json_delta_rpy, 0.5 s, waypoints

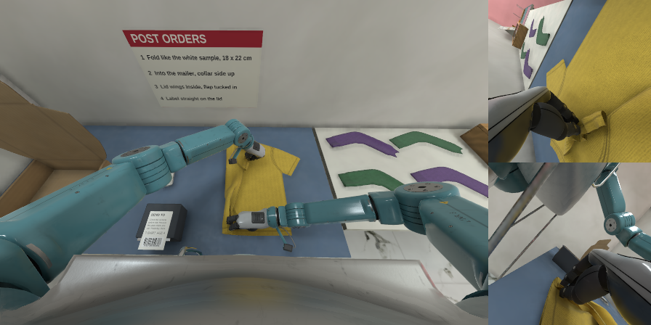R 247 41 23, 0 59 -81, 1 81 59, 0, tips 14 38 125, 21 51 126, 3 52 126. L 542 -22 28, 30 25 -92, -7 97 24, 0, tips 16 -38 125, 21 -51 126, 5 -47 125. Base. Camera 117 1 619, 56 1 -83, 1 -100 0

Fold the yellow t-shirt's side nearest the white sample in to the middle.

{"right": {"position": {"x": 0.0, "y": 0.0, "z": -0.1}, "grip": 0.28, "thumb": {"thumb_x": 1.2, "thumb_y": -14.1, "thumb_z": -0.6}, "index": {"index_x": -0.2, "index_y": 19.2, "index_z": 0.2}, "middle": {"middle_x": 0.6, "middle_y": 16.2, "middle_z": -0.8}}, "left": {"position": {"x": 1.0, "y": 0.0, "z": 0.0}, "grip": 0.28, "thumb": {"thumb_x": -0.9, "thumb_y": 13.5, "thumb_z": -1.3}, "index": {"index_x": -0.6, "index_y": -19.3, "index_z": 0.1}, "middle": {"middle_x": -1.0, "middle_y": -21.8, "middle_z": -0.2}}}
